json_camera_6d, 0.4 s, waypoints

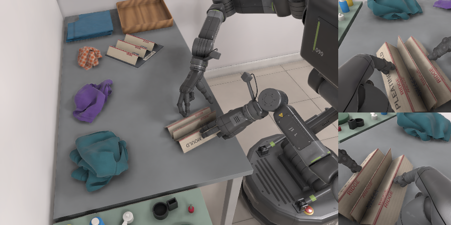R 109 -19 1046, 34 90 28, -85 42 -33, 96, tips 15 -12 123, 23 103 125, 6 106 125, -10 40 66, -21 39 60. L 168 46 977, -22 26 94, 85 -41 32, 96, tips 15 12 123, 24 -106 124, 6 -107 125, -10 -40 66, -22 -39 59. Base. Camera 1505, -6 -70 -71
{"right": {"position": [0.109, -0.019, 1.046], "rotation": [0.409, 0.123, -0.904, -0.847, 0.419, -0.326], "gripper": 0.096, "thumb": [0.015, -0.012, 0.123], "index": [0.023, 0.103, 0.125], "middle": [0.006, 0.106, 0.125], "ring": [-0.010, 0.040, 0.066], "little": [-0.021, 0.039, 0.060]}, "left": {"position": [0.168, 0.046, 0.977], "rotation": [-0.473, -0.871, 0.134, 0.853, -0.415, 0.316], "gripper": 0.096, "thumb": [0.015, 0.012, 0.123], "index": [0.024, -0.106, 0.124], "middle": [0.006, -0.107, 0.125], "ring": [-0.010, -0.040, 0.066], "little": [-0.022, -0.039, 0.059]}, "base": [0.000, 0.000, 0.000]}

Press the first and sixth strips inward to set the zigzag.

{"right": {"position": [0.111, -0.005, 1.035], "rotation": [0.400, 0.083, -0.913, -0.842, 0.425, -0.331], "gripper": 0.096, "thumb": [0.015, -0.012, 0.123], "index": [0.025, 0.107, 0.124], "middle": [0.007, 0.107, 0.126], "ring": [-0.010, 0.040, 0.066], "little": [-0.021, 0.038, 0.060]}, "left": {"position": [0.148, 0.036, 0.989], "rotation": [-0.470, -0.873, 0.132, 0.855, -0.414, 0.311], "gripper": 0.096, "thumb": [0.015, 0.012, 0.123], "index": [0.024, -0.106, 0.125], "middle": [0.006, -0.107, 0.125], "ring": [-0.010, -0.040, 0.067], "little": [-0.022, -0.038, 0.059]}, "base": [0.000, 0.000, 0.000]}
